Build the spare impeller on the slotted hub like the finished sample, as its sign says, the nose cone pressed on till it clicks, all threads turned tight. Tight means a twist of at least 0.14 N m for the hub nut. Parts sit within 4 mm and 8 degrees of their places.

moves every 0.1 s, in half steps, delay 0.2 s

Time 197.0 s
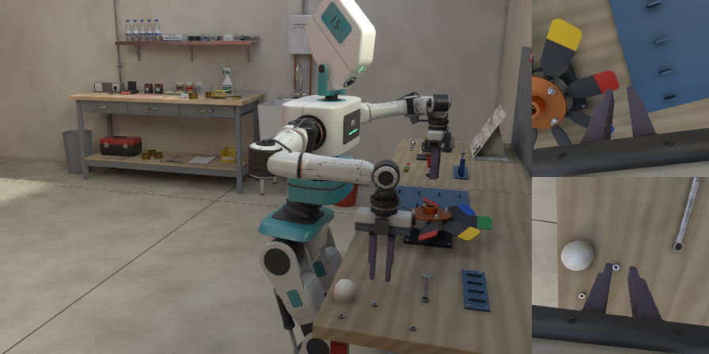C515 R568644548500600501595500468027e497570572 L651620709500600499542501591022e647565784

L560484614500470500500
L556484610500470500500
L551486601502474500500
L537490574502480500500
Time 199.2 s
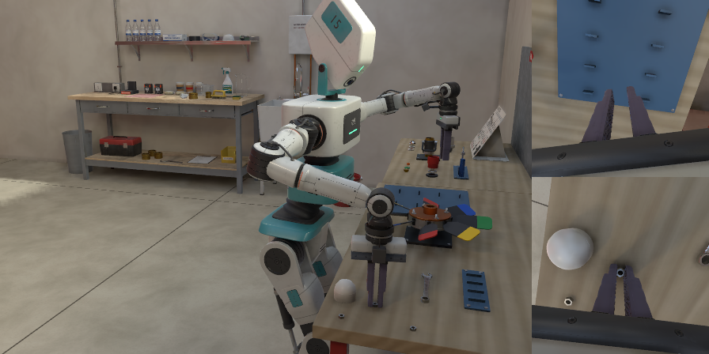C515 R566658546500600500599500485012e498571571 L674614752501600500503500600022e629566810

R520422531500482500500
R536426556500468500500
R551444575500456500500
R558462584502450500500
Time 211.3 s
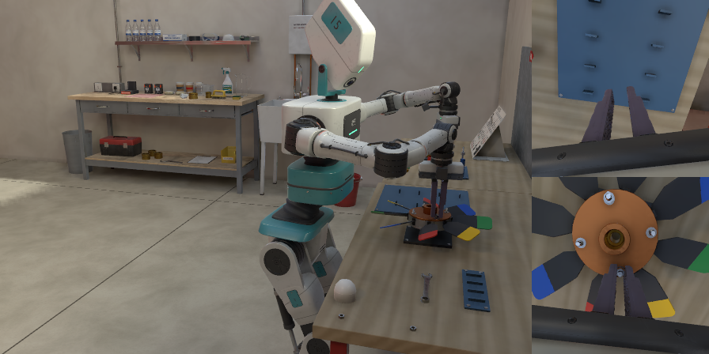C515 R634635646500600501595500468012e582576592 L674614752501600500503500600022e629566810

R500500498498616500500
R500500498498616500500
R500500498500616500500
R500500498500614500500
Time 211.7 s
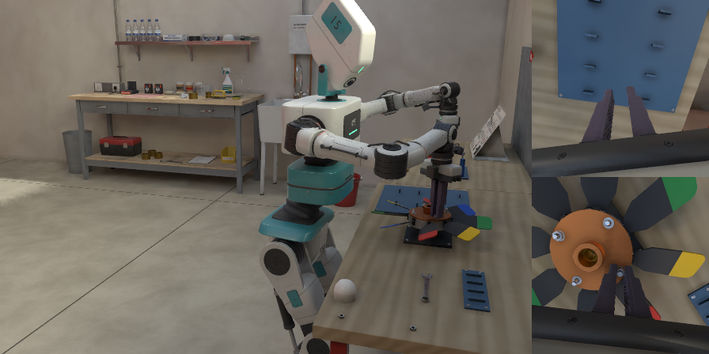C515 R634635646500600500536500407012e582577593 L674614752501600500503500600022e629566810

R500500498498614500500
R500500498498616500500
R500500498500616500500
R500500498500614502500
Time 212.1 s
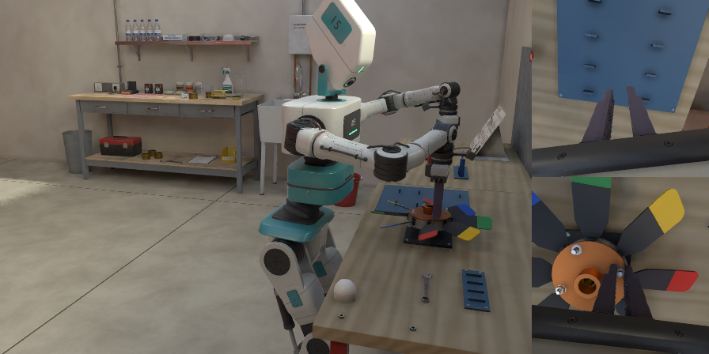C515 R634635646500600500451500413012e582579593 L674614752501600500503500600022e629566810

R500500498498614502500
R500500498498616500500
R500500498498608500510e500500500
R500500498500566500507
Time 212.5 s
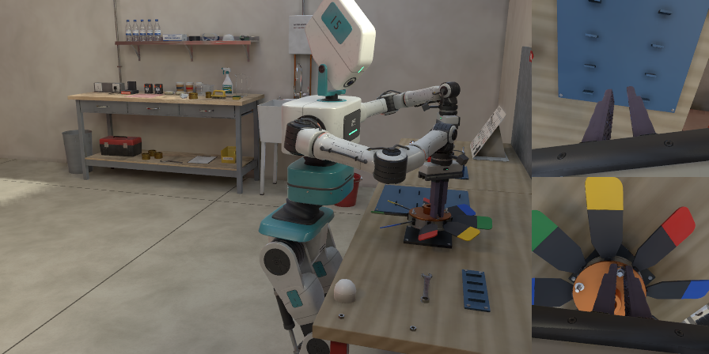C515 R634635646500600500402500481012e582580593 L674614752501600500503500600022e629566810

R500500498500524500500
hold
R500500502498490502500
R500500502500450500500
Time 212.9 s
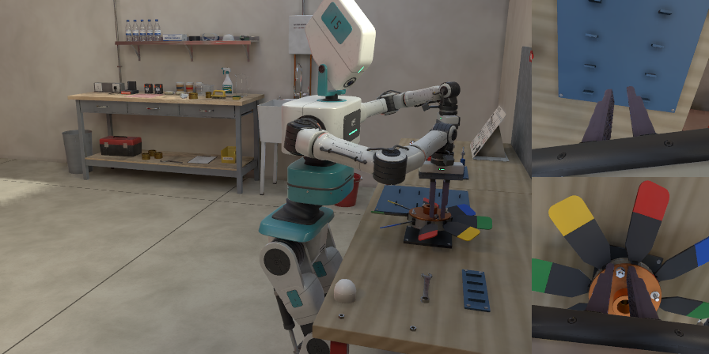C515 R634635645500600500403500522022e582581593 L674614752501600500503500600022e629566810

R500500502500408500500
R498500500500388500500
R500500500500386500500
R500500500502386500500
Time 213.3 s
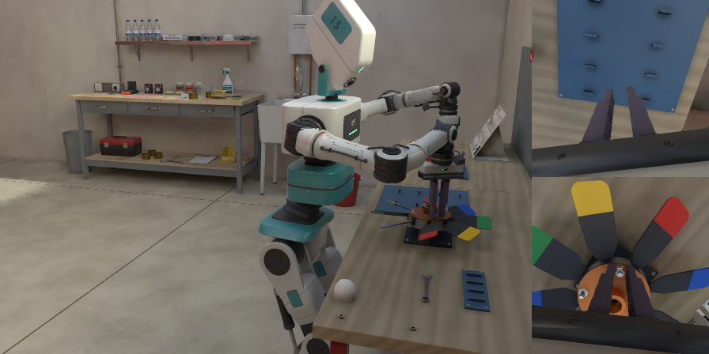C515 R634635646500600500403500475019e582580593 L674614752501600500503500600022e629566810

R500498500502384500500
R500500500500384500500
R500500500500386500500
R500500500502386500500
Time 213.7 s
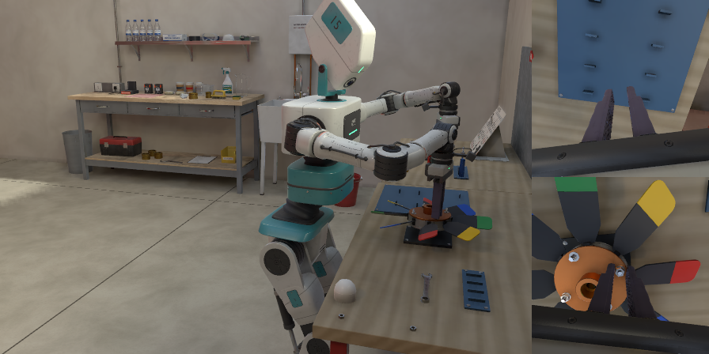C515 R634635645500600500457500410019e582578593 L674614752501600500503500600022e629566810

R500500500502386500500
R500500500502384498500
R500500500500384498500
R500500500500386500500
